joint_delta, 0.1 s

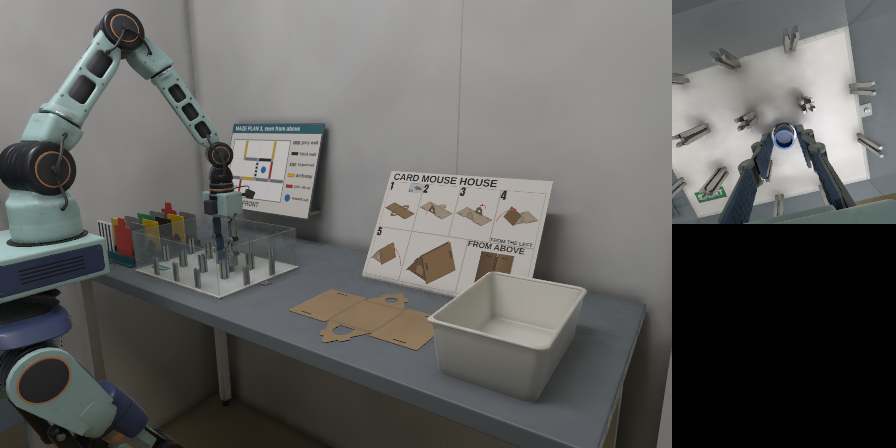R joints -10 33 -23 120 25 31 -31, 437 -69 47, 0 0 -100, 0 -100 0, 41. Torso joints 354. Base. Camera -366 -1081 427, 77 60 -23, 61 -79 -2

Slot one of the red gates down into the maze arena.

R470458465498474545523478 B500500500
